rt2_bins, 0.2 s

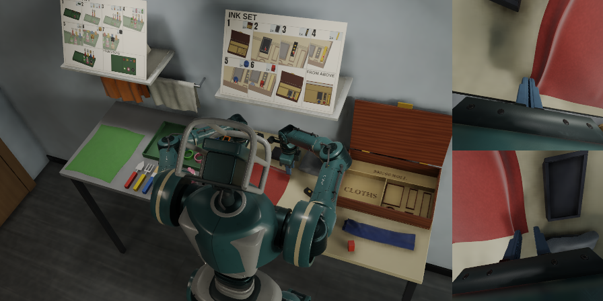R 522 -1 29, -1 0 -100, 100 -1 -1, 25. L 531 212 17, -4 -1 -100, -100 -2 4, 1. Base. Camera -568 -419 1512, 56 36 -75, 39 -91 -15

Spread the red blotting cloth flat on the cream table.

0 131 130 133 128 128 128 196 128 128 128 128 128 128 255 128 128 128
